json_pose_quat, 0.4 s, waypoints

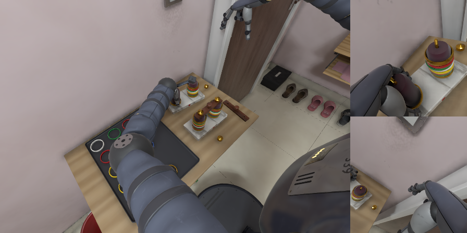R 540 -360 323, 0 0 -100, 100 0 0, 96, tips 15 -12 123, 24 105 124, 6 106 125, -10 40 66, -22 39 60. L 622 -112 43, -11 -18 -98, -90 43 2, 65, tips 15 -7 124, 24 -86 125, 6 -88 125, -10 -41 63, -22 -40 57. Base. Camera 209 222 645, 45 -35 -82, -65 -76 -3
{"right": {"position": [0.540, -0.360, 0.323], "rotation": [0.000, -0.707, -0.707, 0.000], "gripper": 0.096, "thumb": [0.015, -0.012, 0.123], "index": [0.024, 0.105, 0.124], "middle": [0.006, 0.106, 0.125], "ring": [-0.010, 0.040, 0.066], "little": [-0.022, 0.039, 0.060]}, "left": {"position": [0.622, -0.112, 0.043], "rotation": [0.094, 0.532, -0.840, 0.046], "gripper": 0.065, "thumb": [0.015, -0.007, 0.124], "index": [0.024, -0.086, 0.125], "middle": [0.006, -0.088, 0.125], "ring": [-0.010, -0.041, 0.063], "little": [-0.022, -0.040, 0.057]}, "base": [0.000, 0.000, 0.000]}

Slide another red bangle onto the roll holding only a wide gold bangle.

{"right": {"position": [0.540, -0.360, 0.324], "middle": [0.005, 0.106, 0.125], "ring": [-0.010, 0.039, 0.067], "little": [-0.021, 0.039, 0.060]}, "left": {"position": [0.623, -0.106, 0.115], "middle": [0.007, -0.088, 0.125], "ring": [-0.010, -0.040, 0.066], "little": [-0.022, -0.040, 0.059]}}
